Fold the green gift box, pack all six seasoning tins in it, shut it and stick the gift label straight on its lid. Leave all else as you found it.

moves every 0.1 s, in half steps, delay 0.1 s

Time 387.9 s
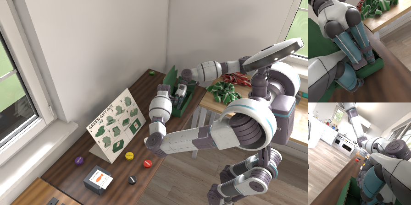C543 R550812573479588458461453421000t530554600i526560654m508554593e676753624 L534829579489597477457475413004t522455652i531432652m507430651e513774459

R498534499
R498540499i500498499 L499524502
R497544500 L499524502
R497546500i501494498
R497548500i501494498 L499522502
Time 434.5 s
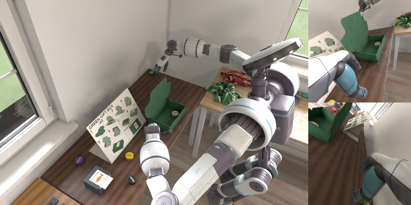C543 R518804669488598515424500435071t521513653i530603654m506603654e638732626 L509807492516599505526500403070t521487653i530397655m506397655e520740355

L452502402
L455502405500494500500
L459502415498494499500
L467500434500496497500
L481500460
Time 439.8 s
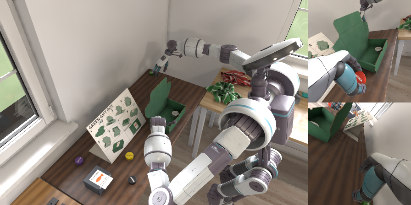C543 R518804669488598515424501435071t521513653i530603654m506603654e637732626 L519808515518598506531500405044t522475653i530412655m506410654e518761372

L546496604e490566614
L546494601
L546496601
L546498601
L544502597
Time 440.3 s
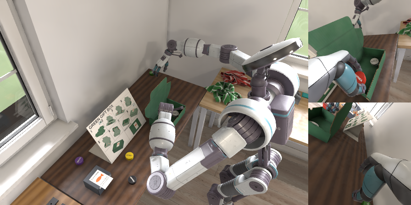C543 R518804669488598515424501435071t521513653i530603654m506603654e637732626 L532807545519598506531499405044t522475653i530412655m506410654e516781410

L535528575
L523560548
L510578520
L502580504502500501500e521520489
L500572497
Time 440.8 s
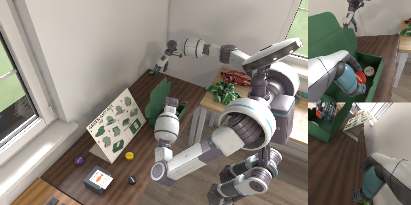C543 R518804669488598515424501435071t521513653i530603654m506603654e638732626 L538817561518598505531499405044t522475653i530412655m506410654e521788421

L500556497t502486498i499510498m500504499
L500532497t500495500i500503500m500501500
L498512499t500501500i500499500m500499500
hold
Li500499500
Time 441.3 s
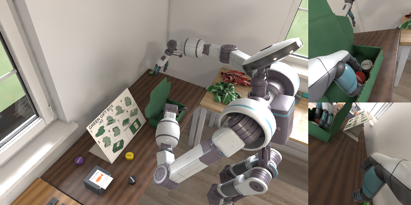C543 R519804669488598515424501435071t521513653i530603654m506603654e638732626 L538829560518598506531500405046t522476654i530411655m506410654e524791419

Lt500500499i500499500m500498501
Lt500501500i500497500m500496501
Lt500501500m500495501
Lt500501500m500494501
Lm500494501
L500498500m500494501
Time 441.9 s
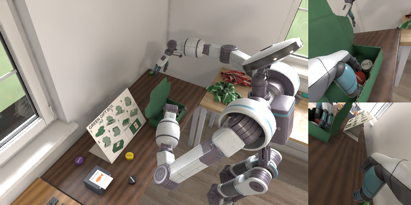C543 R518804669488598515424501435071t521513653i530603654m506603654e637732626 L538829560518598506531500405051t522479653i531408655m506408653e524791419

L500476500t500499500
L499450502m499496501
L497422500i500499500m500501500
L495410494t500502500i500496500m500501500
L478420473499504504500t500506500i499493500m500497500
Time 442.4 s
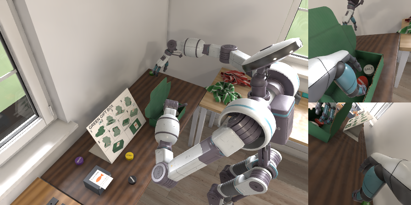C543 R518804669488598515424501435071t521513653i530603654m506603654e637732626 L538817560518598506531500405053t522478653i531407655m506403654e522789420

L456442449499508507500t500509500i499491500m500493500
L440470431498510509500
L431490422498512509500i500496500e472444415
L430502421498512509500
L428502419498512509500
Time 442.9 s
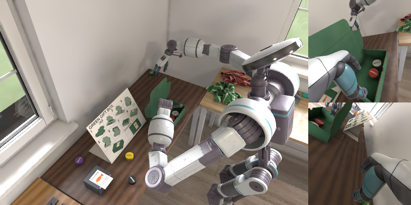C543 R518804669488598515424501435071t521513653i530603654m506603654e637732626 L522806542509599504522502403070t521487653i530397655m506397654e513774402

L431502419497512510500
L430500421499512512500
L430502421500512510500
L428502419498512509500
L430502418497512510500
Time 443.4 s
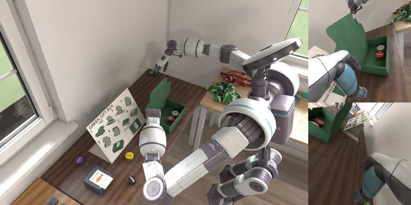C543 R518804669488598515424500435071t521513653i530603654m506603654e638732626 L505806522500600503511503401070t522487653i530397655m506397654e512762384

L431502419499512512500
L430502421499512512500
L428502419499512512500
L430502418500512510500
L430502418498512509500
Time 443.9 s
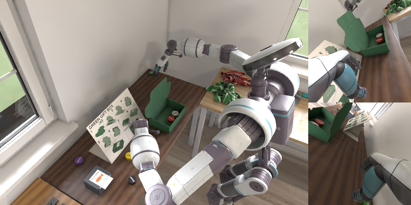C543 R518804669488598515424500435071t521513653i530603654m506603654e638732626 L484807498489599502498502400070t522487653i530397655m506397654e515742362

L433502420497510510500
L435502427499510512500
L448502440498508509500
L463502456498506506500
L480500477
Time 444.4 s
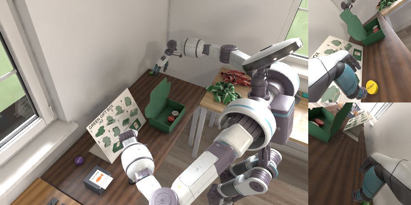C543 R518804669488598515424501435071t521513653i530603654m506603654e638732626 L469807480481598502489500401070t522487653i530397655m506397654e518731353

hold
hold
hold
L502518501e498502503
L502540501
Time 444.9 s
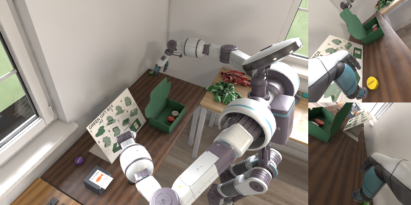C543 R518804669488598515424501435071t521513653i530603654m506603654e638732626 L468807479481598502489500401070t522487653i530397655m506397654e519730353

L503556500
L503564500
L501566498
L503562500t500497500i500501500m500502500
L500550500t500493500i500505500m500505500
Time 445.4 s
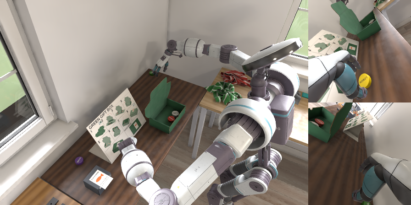C543 R518804669488598515424501435071t521513653i530603654m506603654e638732626 L468823479481598502489500401070t522487653i530397655m506397654e519736355

L502538501t500494500
L500522500t500495500i500505500m500505500
Lt500496500i500505500m500505500
Li500505500m500505500
Lt500497500i500505500m500505500
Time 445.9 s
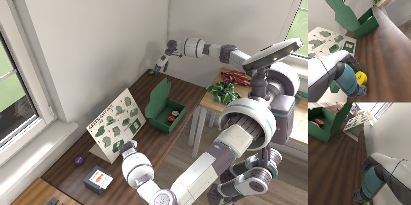C543 R519804669488598515424501435071t521513653i530603654m506603654e638732626 L468829479481598503489500401056t522479653i530402655m506405654e519741357

Lt500497500i500505500m500505500
Lt500497500i500506500m500505500
Lt500496500m500505500
Lt499501500i500506500m500499500
Li500506500
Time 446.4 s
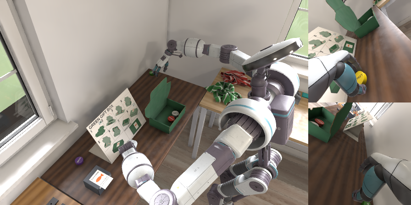C543 R519804669488598515424501435071t521513653i530603654m506603654e637732626 L468829480481598503489501401048t522477653i530407655m506410655e519741357

Li500507500
Li500507499
Li500508499
Lt501495500i500504499m500501500
Lt501487498i500508498m500504499
L500500497t502480496i500512497m500506498
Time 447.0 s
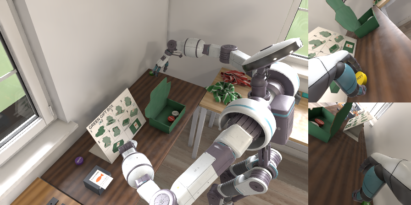C543 R519804669488598515424501435071t521513653i530603654m506603654e637732626 L468829480481598503489501401048t521479653i529412655m506409654e519741357

L500478497t502480496i500514497
L500450500i500515497m500505499
L505424506t501482497
L515414517
L536428535500496500500
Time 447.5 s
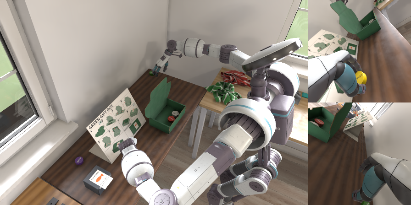C543 R518804669488598515424501435071t521513653i530603654m506603654e637732626 L469818480480598502489500401044t521476653i530412655m506411654e518734354

L557452557500494497500
L571476572500492497500e485528529
L574488577500492500500
L579494578500492500500
L579496578500490500500
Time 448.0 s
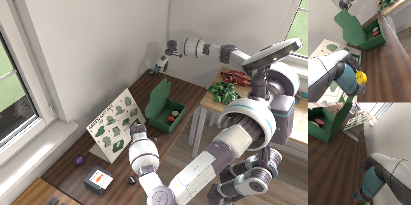C543 R518804669488598515424501435071t521513653i530603654m506603654e638732626 L483808495481598501495500400044t521476653i530412655m506411654e516739360

L577496577500490500500
L577496577500492500500
L577494577500492500500
L577494580500492500500
L572496583500492500500
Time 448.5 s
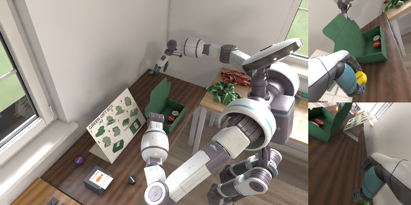C543 R518804669488598515424501435071t521513653i530603654m506603654e637732626 L506807518481598499505500400044t521476653i530412655m506411654e513763382

L567496587500492500500
L560498589500490500500
L552498596502490501500e504556616
L547498599500492500500e506546620
L537498602499492502500e511540623
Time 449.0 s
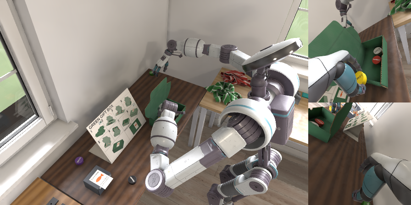C543 R518804669488598515424501435071t521513653i530603654m506603654e638732626 L522806542482598497514500401044t521476653i530412655m506411654e514779412

L532502603500492503500e516536621
L530512599502492501500e520530609
L517538573502494501500t503481497i499513497
L500560546502496501500
L490580520
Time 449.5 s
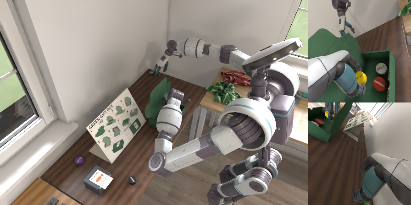C543 R518804669488598515424500435071t521513653i530603654m506603654e638732626 L529809565482598496521500402044t521476653i530412655m506411654e518786435

L487580507
L490570500
L497556498t501485497i500510498m500503499
L498530499t500495500i500503500m500501500
Lt500501500i500499500m500499500
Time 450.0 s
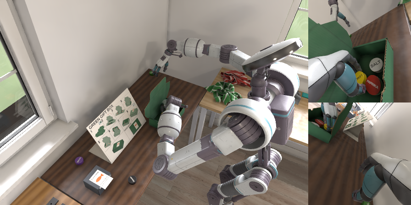C543 R518804669488598515424501435071t521513653i530603654m506603654e637732626 L527828568482598496521500402044t522476653i530412655m505411654e524792434

L498504499
Li500499500m500499500
L498504499t501500500i500498500m500499500
Lt500502500i500496500m500496500
Lt500504500i500494500m500494500
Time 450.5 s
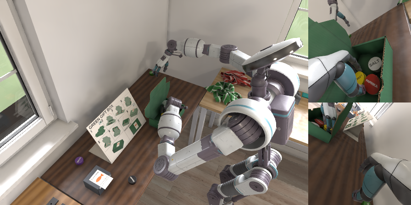C543 R518804669488598515424501435071t521513653i530603654m506603654e637732626 L527829568482598496521500402049t521479653i529411654m505409654e524792433

Li500493501m500494500
Lt500501500
Li500495501
Li500496500
L497500500
L497480500i500496500e488488506
L500452500m500501500
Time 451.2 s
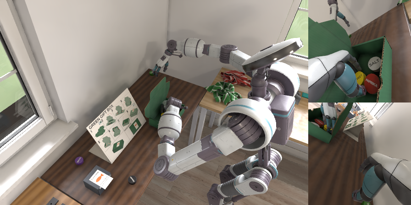C543 R518804669488598515424501435071t521513653i530603654m506603654e638732626 L527829568482598496521500402057t521481653i529404655m506404654e523791433

L506422495i500502500
L512412484t500502500i500498500m500498500
L502420461498498499500t500505500i500495500m500494500
L486440436498498496500t500506500i500493500m500493500
L469468416500498493500
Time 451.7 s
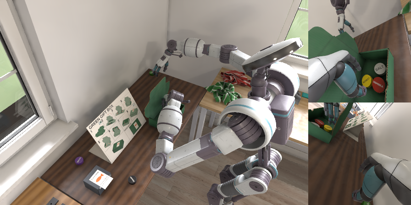C543 R519804669488598515424500435071t521513653i530603654m506603654e637732626 L528809563482598496522500402064t521484653i529400655m505400654e518786430

L458490404501498493500e482470393
L454502399501498493500e486464383
L453500401501498493500e490460381
L456502400502498491500e498456382
L457502401502498491500e502448383
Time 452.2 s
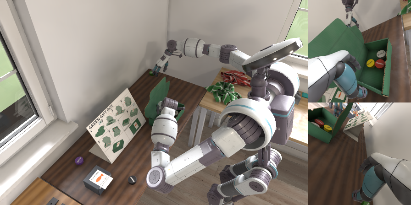C543 R518804669488598515424501435071t521513653i530603654m506603654e638732626 L517806537488599498523501403070t521487653i529397655m505397654e515776399

L455502402501496493500
L453500401501496493500
L456502400502498491500
L455502402502498491500
L455502402501496493500
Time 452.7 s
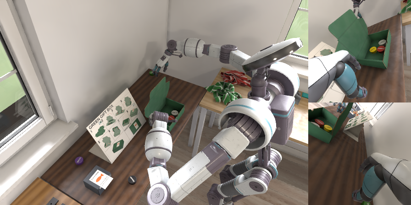C543 R518804669488598515424501435071t521513653i530603654m506603654e637732626 L506806510494600499525501403070t521487653i529397655m506397654e518757369

L455500402501496493500
L455500402501498493500
L455502402501498493500
L456502400502496491500
L453500401503496492500
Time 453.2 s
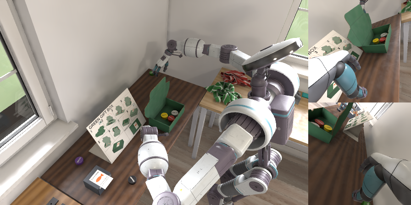C543 R518804669488598515424500435071t521513653i530603654m506603654e637732626 L495806486500600500527500404070t521487653i529397655m506397654e522734351

L453500401502498494500
L456502400501498493500
L455502402501496493500
L453502401501496493500
L456502403501496493500
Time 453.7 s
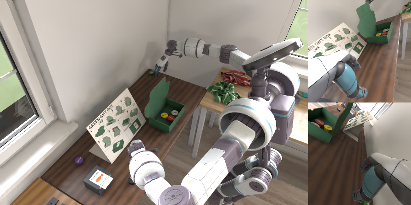C543 R518804669488598515424500435071t521513653i530603654m506603654e638732626 L484806460506600502529500404070t521487653i529397655m506397654e527701341

L458502410501498493500
L466502426501498496500
L476500446501498496500
L489500471
hold
